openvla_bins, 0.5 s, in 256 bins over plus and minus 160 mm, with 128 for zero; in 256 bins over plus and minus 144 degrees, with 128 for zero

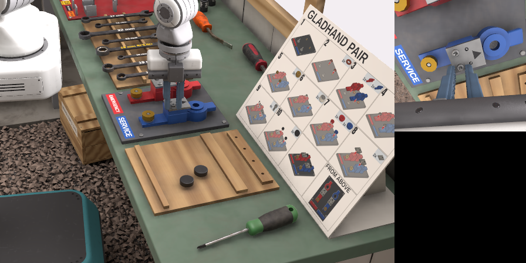R -53 -63 1328, -5 82 57, 99 -3 13, 14. Base. Camera 775, 5 -82 -57

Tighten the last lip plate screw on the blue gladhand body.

132 126 131 131 83 96 33 128 128 128
